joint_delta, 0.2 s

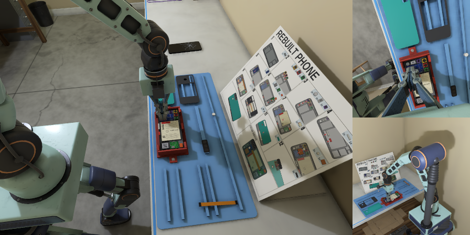R joints -50 16 -21 125 9 40 112, 355 195 40, 1 1 -100, 100 0 1, 0. Torso joints 307. Camera 369 -263 578, 4 63 -78, 99 -11 -3

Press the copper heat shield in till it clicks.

R503510503502506492495501 T499
